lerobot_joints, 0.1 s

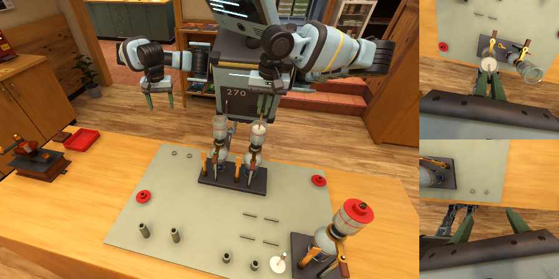R joints 137 69 -91 122 -69 104 -142, 373 -325 290, 1 1 -100, 30 -95 0, 72. L joints 143 22 -91 93 -60 99 -108, 434 71 371, 0 0 -100, -1 -100 0, 10. Torso joints 449. Base. Camera 1006 38 750, -71 -18 -68, -24 97 -1
{"right_j1.pos": 137.4, "right_j2.pos": 69.3, "right_j3.pos": -90.7, "right_j4.pos": 121.9, "right_j5.pos": -69.4, "right_j6.pos": 104.3, "right_j7.pos": -142.1, "right_grip.pos": 66, "left_j1.pos": 143.3, "left_j2.pos": 22.4, "left_j3.pos": -90.7, "left_j4.pos": 92.9, "left_j5.pos": -59.7, "left_j6.pos": 99.4, "left_j7.pos": -107.5, "left_grip.pos": 9, "t1.pos": 449.3, "forward.pos": 0.0, "left.pos": 0.0, "turn_left.pos": 0.0}

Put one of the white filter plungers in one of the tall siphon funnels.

{"right_j1.pos": 137.4, "right_j2.pos": 69.3, "right_j3.pos": -90.7, "right_j4.pos": 121.9, "right_j5.pos": -69.5, "right_j6.pos": 104.3, "right_j7.pos": -142.1, "right_grip.pos": 66, "left_j1.pos": 141.1, "left_j2.pos": 23.3, "left_j3.pos": -91.5, "left_j4.pos": 96.0, "left_j5.pos": -61.7, "left_j6.pos": 97.0, "left_j7.pos": -106.2, "left_grip.pos": 0, "t1.pos": 449.3, "forward.pos": 0.0, "left.pos": 0.0, "turn_left.pos": 0.0}
